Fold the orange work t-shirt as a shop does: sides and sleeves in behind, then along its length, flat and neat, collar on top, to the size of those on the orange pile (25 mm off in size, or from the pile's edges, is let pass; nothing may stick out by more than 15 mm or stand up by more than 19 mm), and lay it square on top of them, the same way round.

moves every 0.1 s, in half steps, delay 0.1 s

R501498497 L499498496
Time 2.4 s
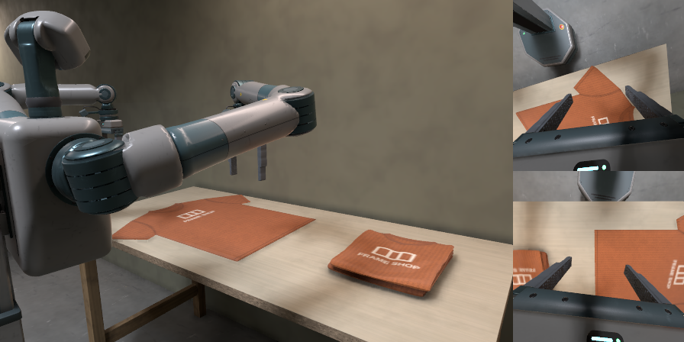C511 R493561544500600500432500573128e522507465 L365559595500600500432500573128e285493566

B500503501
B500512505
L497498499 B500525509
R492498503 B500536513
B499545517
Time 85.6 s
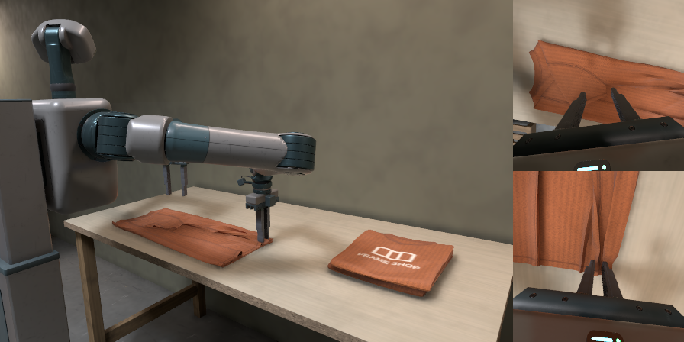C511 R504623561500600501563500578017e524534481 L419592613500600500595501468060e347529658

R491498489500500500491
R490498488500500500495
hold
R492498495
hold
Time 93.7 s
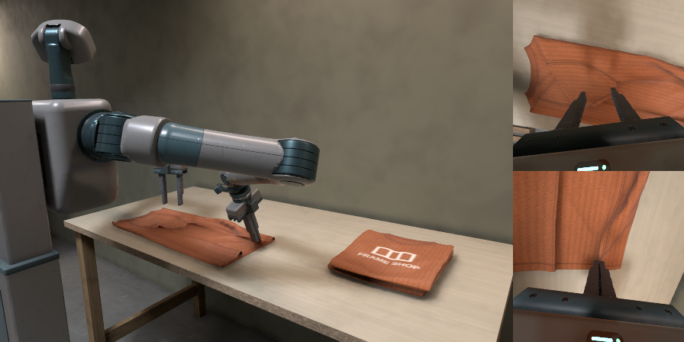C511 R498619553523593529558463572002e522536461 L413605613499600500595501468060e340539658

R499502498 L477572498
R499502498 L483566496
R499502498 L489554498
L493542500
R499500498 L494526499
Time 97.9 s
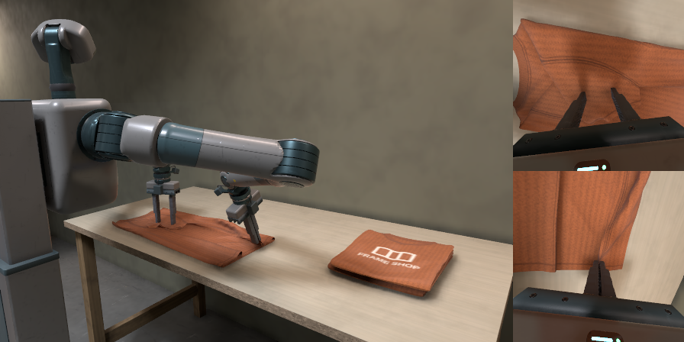C511 R499620552523593529558463572002e522536460 L404623616500600500595500468060e331546657

L493500504
L492500505
L487500506
L486500507
L486500507
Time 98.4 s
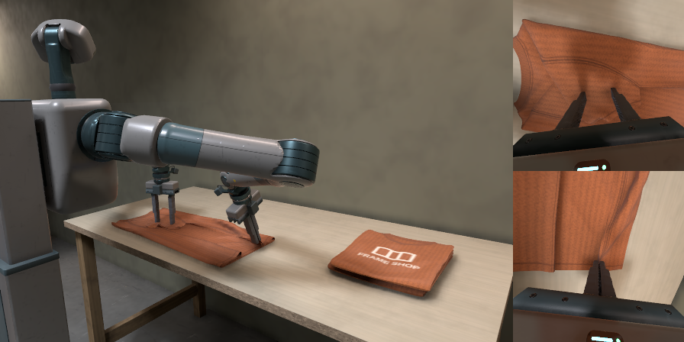C511 R499620552523593529558463572002e522536460 L403623617500600500595500468060e329546657

L486500507
L486500507
L486500507
hold
hold
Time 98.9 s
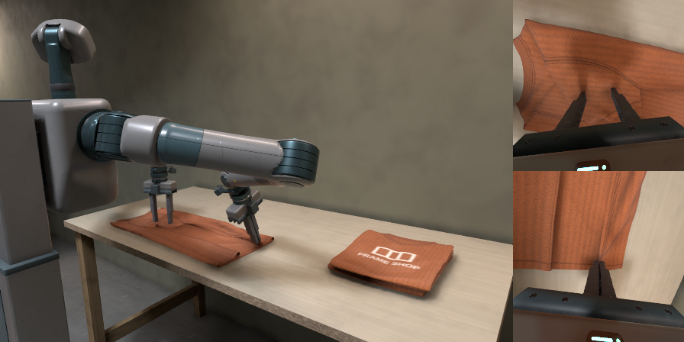C511 R499620552523593529558463572002e522536460 L400623619500600500595500469060e326546657

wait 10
R498500497 L497492499
R497502495 L497482499
R493504493 L497470499
R492504491 L497462499
R492504491 L500462500
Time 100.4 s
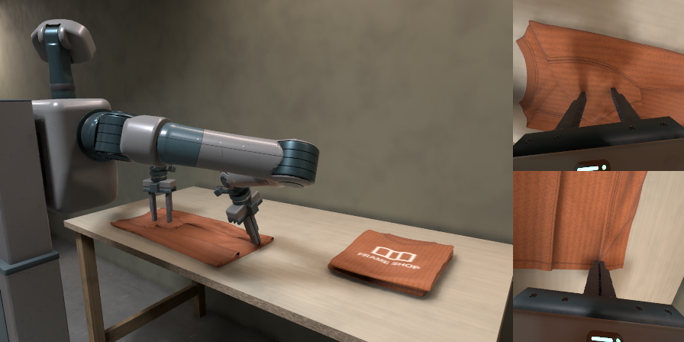C511 R498620552523593529558463572002e522536460 L400620619500600500595501468060e325544658

R495502492 L499466498
hold
L497488499
hold
hold
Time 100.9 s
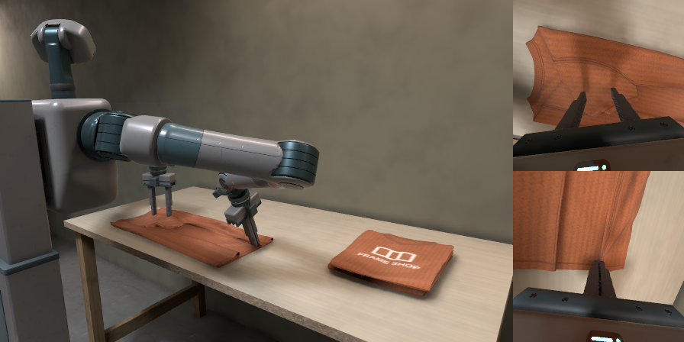C511 R497621550523593529558463572002e522537459 L400615619500600500595501468060e325541659

hold
R497498499500500500512 L503486501500504500500
R496498498500500500517 L504474502500506500497
R495496496 L507466503500506500500
R494492494500500500503 L508464502500506500500
R493484493500502500500 L511464502500506500500
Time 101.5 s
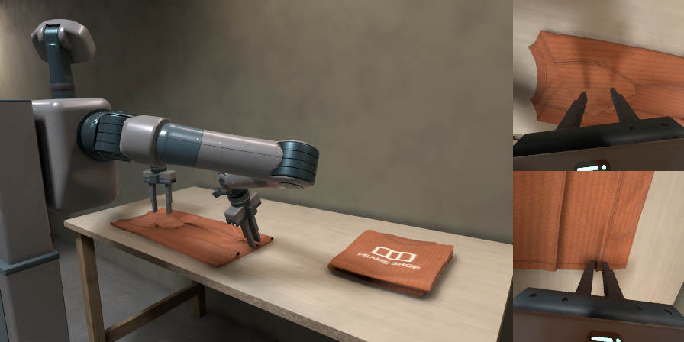C511 R497621550523593529558463572022e522537459 L401611619499600500594501466057e327539659

R492476491499504503503 L512466504500508500500
R491468489501508504500 L514470503500508500500
R490464488499512506500 L515472505500508500500
R489464486497514507500 L517476504500506500500
R487466487498516508505 L519480504500506500497
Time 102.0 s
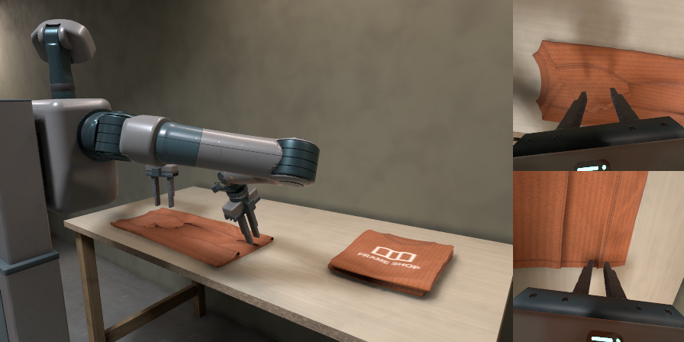C511 R496616548522593528563465569025e522534458 L404605620499600500592501461057e330535659

R485466488499520510500 L521482503499506498500
R482468490500526512500 L524484501499508498500
R479468490499532513500e504486514 L527484501500508500500
R478468493500536514504e505482516 L531484499500508500500
R477468494500538514500e505486518 L535484499500506500500
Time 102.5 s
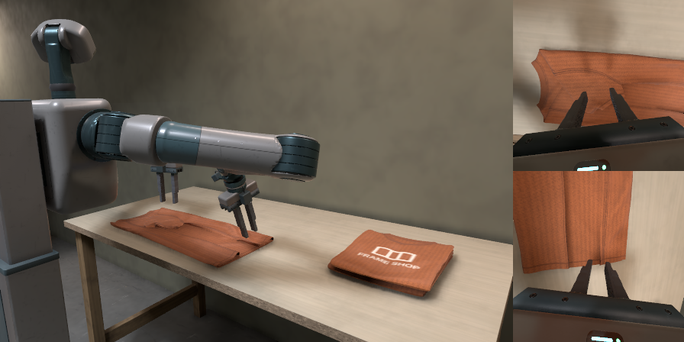C511 R492609546519595524577471557034e523531458 L410601621500600500590500456054e335533659

R475470495500542514500 L537486498500506500500
R473470496498544516500 L541486497500506500500
R473472496498546516504 L544486495502508499500
R473474496498546516500 L547486496
R473478496500546514500 L551486493502508499497
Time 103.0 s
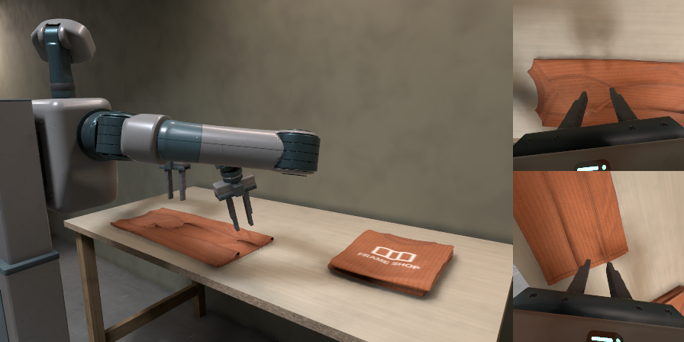C511 R488603545515597518594480529038e523530462 L419598620499600500587501451054e344531658

R475480495499544513500 L553488494500506500500
R475484495497542514504 L557488492499508498500
R475486495496540512500 L559488492499508498500
R478486495496540512500e503492522 L563490490
R478488495497538509500 L566490491502506499500
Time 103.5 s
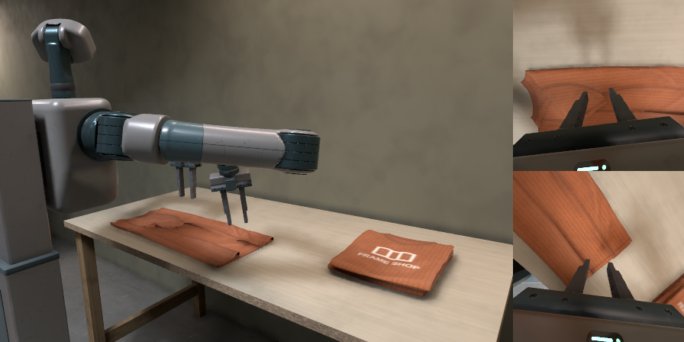C511 R483599544510599512600490498042e524529466 L431596619499600500585500447051e356530655

R480488494497538509503 L567492490502506499500
R478488495497538509500 L571490487502508499500e567488475
R479488497494540509500 L573492488500508500500
R479490497494540509500 L575492487499508498500
R479492497494540509503 L578494488499506498500
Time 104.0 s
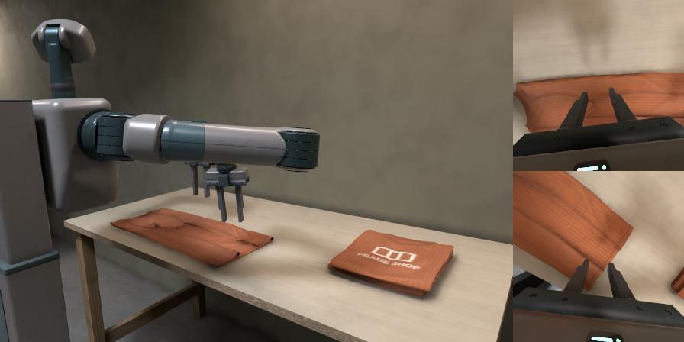C511 R479597543506600507595497470045e524529470 L446595617499600500582501443051e370528650

R481492496495538508500 L581494488501506497500
R480494494494538506500 L584494486502506499500
R481494496494538506500 L586496485502508499500
R482496498493536507500 L583496484
R487496499496526505500 L558498491501504497500
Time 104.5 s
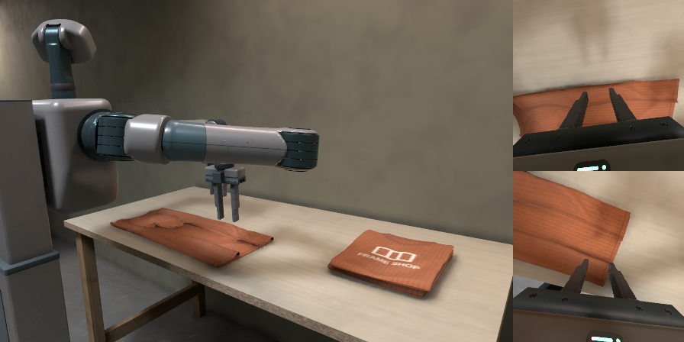C511 R475596542502600502583500444048e524529474 L464594614499600500579501439051e386528641

R490496499497514502500 L530498495
hold
hold
R497498499
L497498499
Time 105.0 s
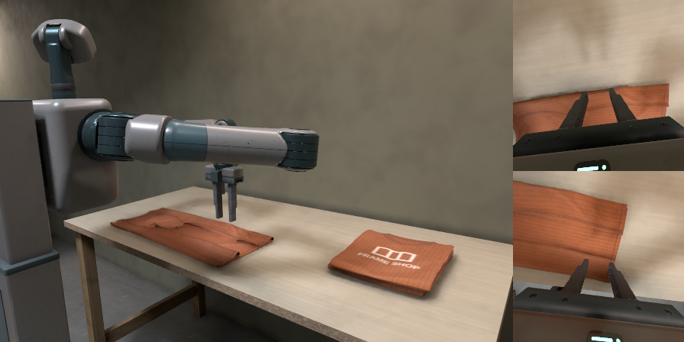C511 R474596542500600500578500437048e525530475 L470594613500600500578500438051e389528639

hold
B499499500
B495492500
R497498499 B487480500
B479467500
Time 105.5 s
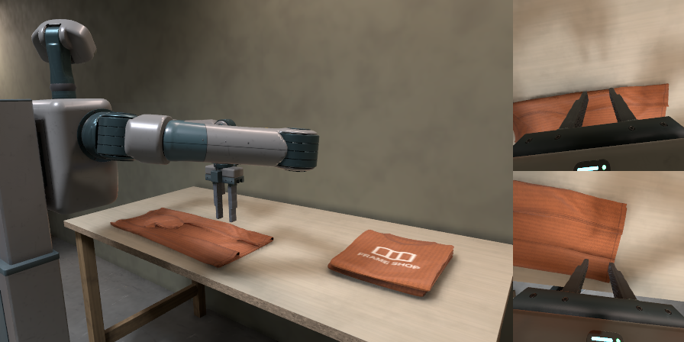C511 R474596542500600500578500437048e525530473 L470594613500600500578500438051e389528637

B474459500
B473457500
B476462500
B482471501
B490485500
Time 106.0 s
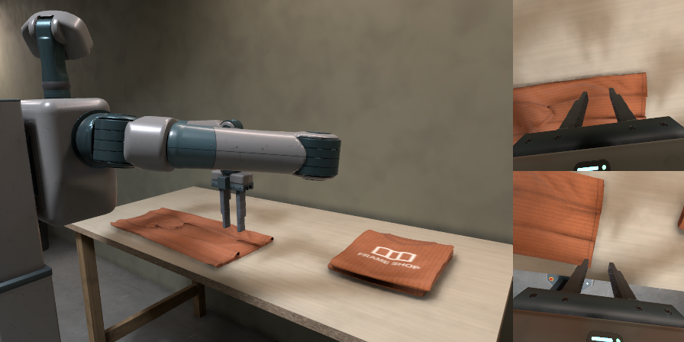C511 R484596515500600501578501437048e534530447 L479594586499600501578501438051e398528611

hold
hold
hold
hold
hold
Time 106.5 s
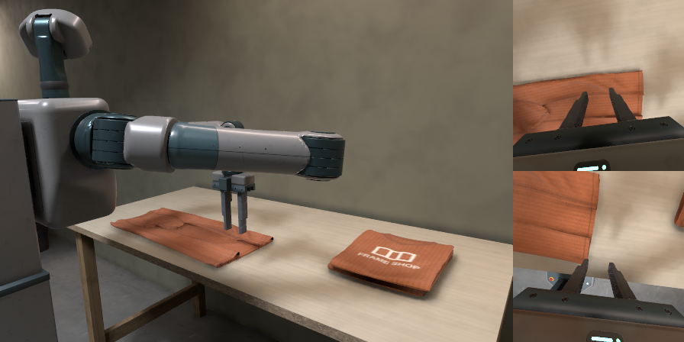C511 R483596515500600500578500437048e534530446 L479594586500600500578500438051e398528611

hold
hold
hold
hold
hold
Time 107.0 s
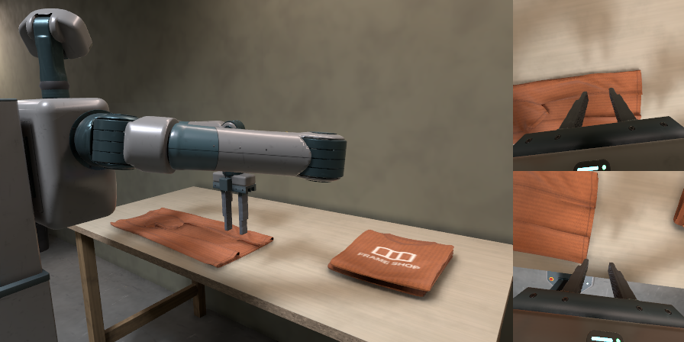C511 R484596514500600500578500437048e534530446 L480594585500600500578500438051e398528610

hold
R491502501 L511504488
R485508503 L525510476500500500497
R477514505501500502500 L539518465
R474518505 L548522457503500501500
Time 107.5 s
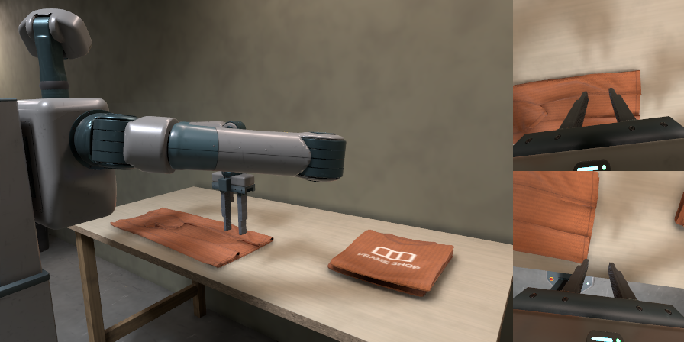C511 R482597514500600500578500437048e534531448 L482595583499600500578500438048e402529607

R472520504 L555526452
R467524505501500502500 L558528450503500501500
R468528506504500502500 L558532450503500501500
R467532507 L557534451504502502500
R468534506502500503500 L553538453
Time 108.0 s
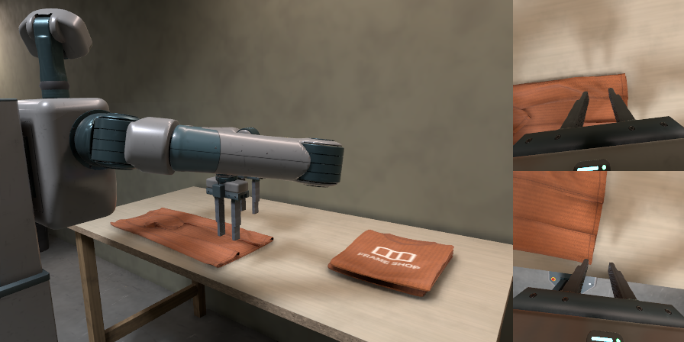C511 R477602515499600501578502437048e533535452 L495602573498600501578502438048e415532594

R469536508503500505497 L546542458504500502497
R472540509503500505500 L539544465504500502500
R473544510505500504500 L532544472504500502500
R475546509505500504500 L525546476505500504500
R478548510506500506500 L520548482505500504500
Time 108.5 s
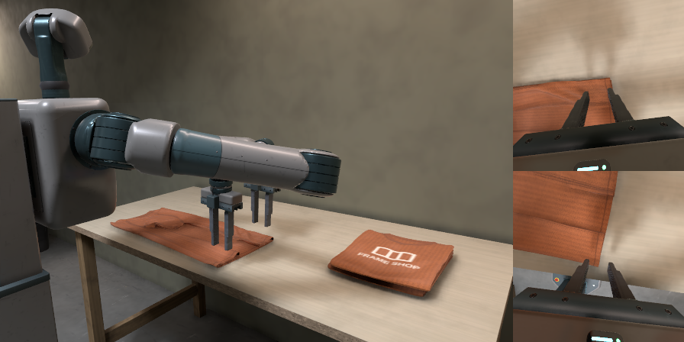C511 R471611517496600503578506437045e532543454 L504611565495600503578506437045e425537579

R483546506e495526492 L513546487505500504500
R488542503e497520492 L508542490
R492534503 L502534496
R496528501501500502500 L499528498502500499500
R496522501 L497522499
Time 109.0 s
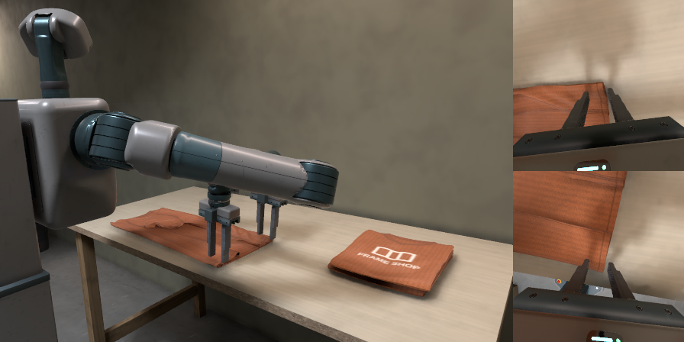C511 R469620518493600505578509438045e531548453 L507620563492600505578510438045e428541571

R497518499 L497518499
R497514499 L497512499
R497510499 L497508499
hold
hold
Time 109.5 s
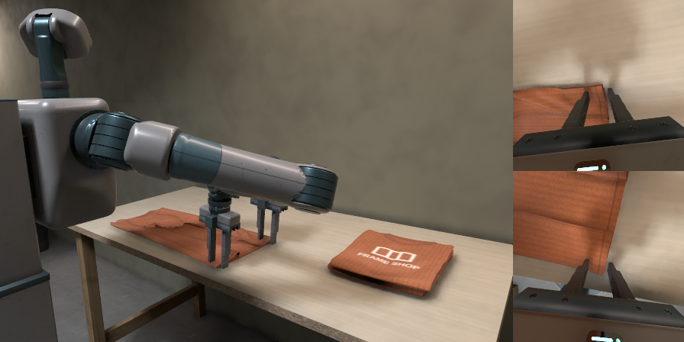C511 R469624518492600506577510438045e530549452 L507624563492600506578510438045e429543570

hold
R497500502500500500497 L496500501500500500497
R495500503500500500493 L494500502500500500493
R495500503 L491500504
R493500504500500500496 L491500504500500500496
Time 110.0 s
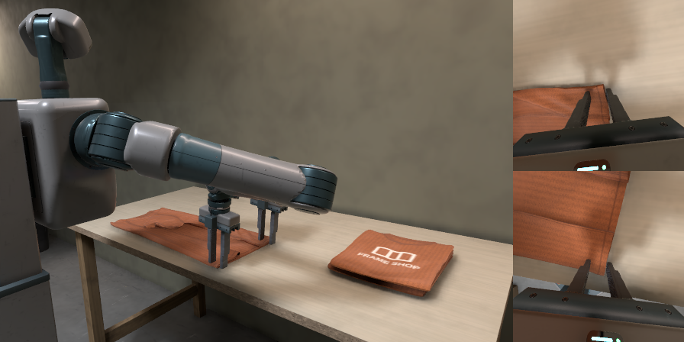C511 R468624519492600506577510438038e530550453 L507624563493600506578509438038e428543570

R493500504 L491500504e501494502
R493500504500500500495 L491500504500500500496e501496502
R492500503
R492500503500500500496 L493500504500500500496
R492498503 L493500504
